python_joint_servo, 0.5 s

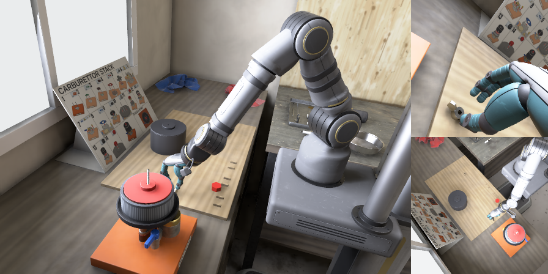R joints -33 27 -3 123 -82 27 126, 452 138 881, 0 0 -100, 93 -36 0, 27, tips 13 19 105, 20 59 106, 6 60 105. Torso joints 586. Base. Camera 209 779 1430, 21 -84 -49, -95 -29 9
arm.servo_j([-0.574, 0.477, -0.061, 2.155, -1.427, 0.467, 2.202])
arm.gripper.move(0.027)
arm.move_thumb(0.013, 0.019, 0.105)
arm.move_index(0.020, 0.059, 0.106)
arm.move_middle(0.006, 0.060, 0.105)
torso.move(0.586)
base.move(0.000, 0.000, 0.000)

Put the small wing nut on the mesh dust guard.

arm.servo_j([-0.595, 0.547, -0.079, 2.139, -1.511, 0.459, 2.316])
